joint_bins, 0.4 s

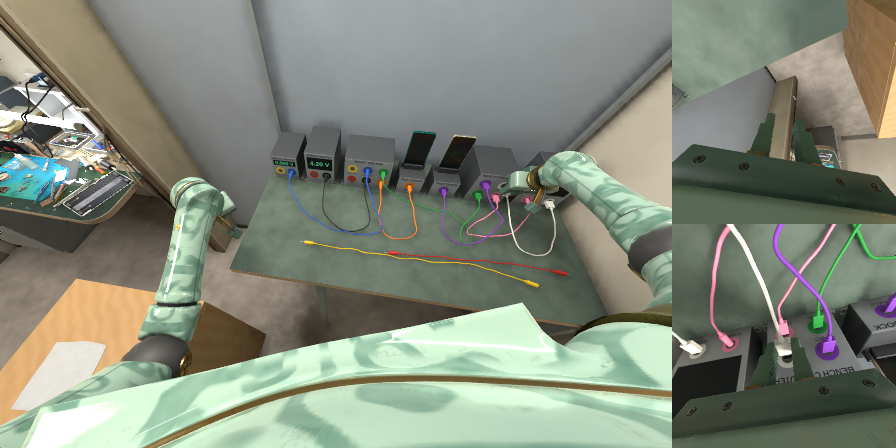R joints 31 60 -30 52 82 -56 15, 481 -658 101, 43 -16 -89, 34 94 -1, 20. L joints 23 6 -14 95 26 -108 77, 531 254 125, 44 25 -87, -51 86 -1, 26. Torso joints 430. Base. Head -11 57. Camera 107 -14 654, 54 -10 -84, -19 -98 0

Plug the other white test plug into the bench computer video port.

141 120 128 111 128 124 117 0 128 128 128 127 128 128 128 60 128 128 128 128 128 128
